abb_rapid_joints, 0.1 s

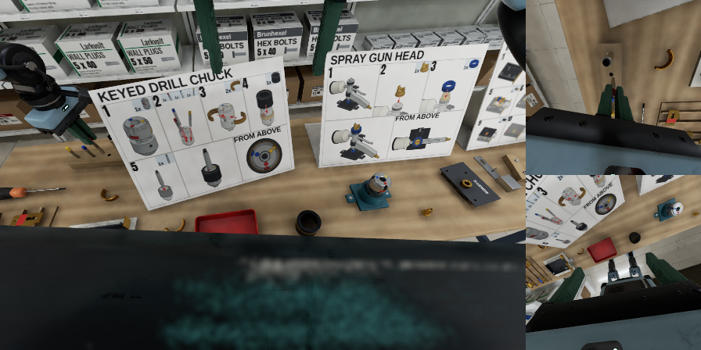R joints 118 7 -66 91 108 -115 90, 366 6 393, 0 0 -100, 0 -100 0, 110. L joints -41 131 20 83 -57 54 -88, 497 481 108, 5 1 -100, -99 13 -5, 7. Torso joints 498. Base. Camera 111 2 530, 56 2 -83, 4 -100 0
T_ROB_R: MoveAbsJ [118.0,7.4,-65.5,90.5,107.5,-115.3,90.5], vmax, fine, tool0;
T_ROB_R: g_MoveTo 110.0;
T_ROB_L: MoveAbsJ [-41.2,131.0,20.0,82.9,-57.5,53.8,-88.0], vmax, fine, tool0;
T_ROB_L: g_MoveTo 7.1;
Set_torso [497.7];
Set_base [0.0,0.0,0.0];

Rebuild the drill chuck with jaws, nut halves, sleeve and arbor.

T_ROB_R: MoveAbsJ [118.1,7.3,-65.6,90.6,107.5,-115.3,90.6], vmax, fine, tool0;
T_ROB_L: MoveAbsJ [-32.0,126.6,15.4,89.0,-60.4,56.7,-87.2], vmax, fine, tool0;
T_ROB_L: g_MoveTo 0.3;
Set_base [0.1,0.0,0.0];
